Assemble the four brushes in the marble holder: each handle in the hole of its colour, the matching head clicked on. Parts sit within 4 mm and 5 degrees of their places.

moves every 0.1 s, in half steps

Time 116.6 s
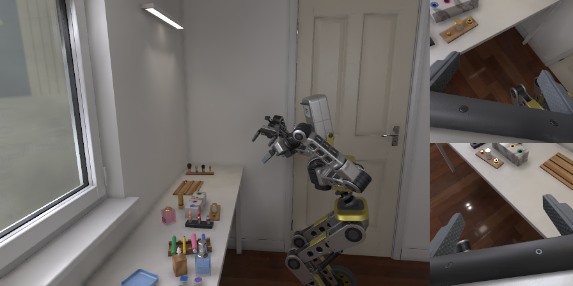C512 R569594691440557444426486566110e632615761 L565586569460566564582494557110e640597523

hold
B503500504
B512500515
B525501529
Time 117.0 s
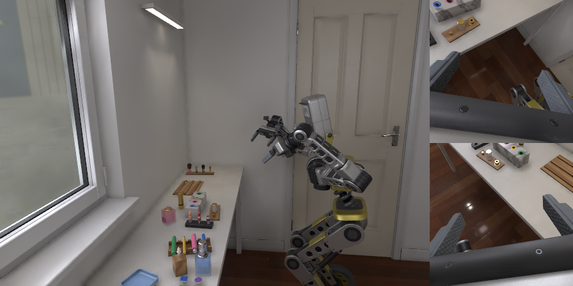C512 R565593689441556442424486563110e628615761 L565585568458566563580494559110e640597523

R496502499 B538501543
L498502498 B548502555
B555503565
L500500498 B560504571
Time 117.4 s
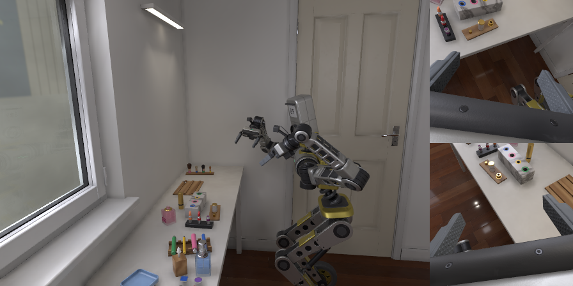C512 R538594679452557433414486550110e592615760 L558585559448566555569494572110e641597528

B563504574
L500500500 B563504574
R500500498 B560504571
B555504564
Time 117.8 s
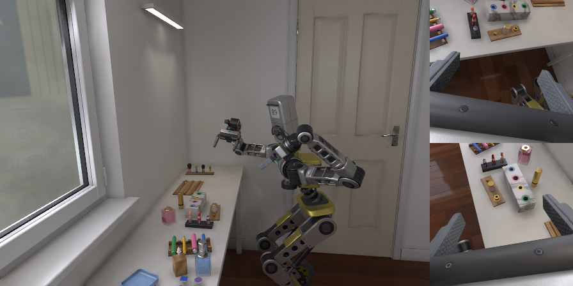C512 R507594659468557424406486530110e542615750 L553585547438566543552494585110e640597534

B547503555
B537502544
R502498502 B525501531
R503498504 B513500516
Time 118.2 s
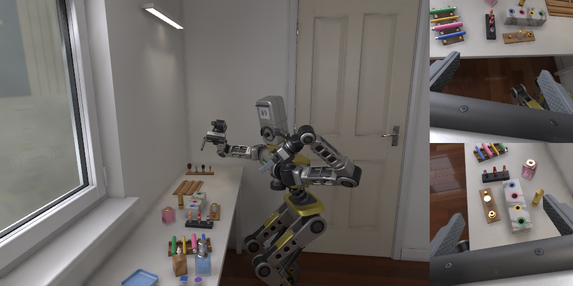C512 R493594645477557421403486519110e512615738 L551586539433566535542494591110e639597537

L500500502
hold
hold
hold
hold
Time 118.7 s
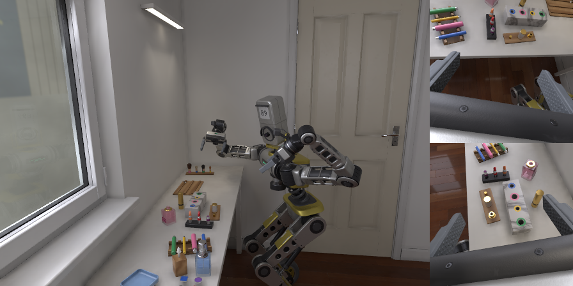C512 R493594646477557421403486519110e511615738 L551586540433566535542494591110e639597538

hold
L497502496
L492506489498502500500
L483512479e485510485
L476520470496504501500e475516476
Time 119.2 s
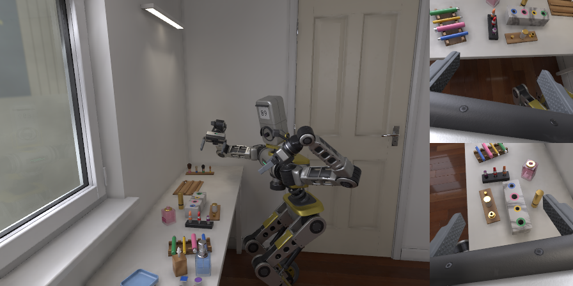C512 R493594646477557421403486519110e511615738 L549587537433566535543495590110e637598536

L468526462494506501500e465518470
L458534455492508500500e456520466
L447544451489508498500e445522462
L437554449487510498500e435524460
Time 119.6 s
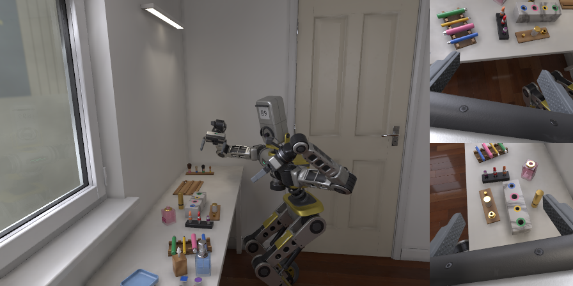C512 R493594646477557421403486519110e511615738 L540594528435568535547500588110e628602529

L427560449485512497500e429530461
L417570453482514493500e415528462
L411578461480516490500e410528467
L406584470477520488500e403524475
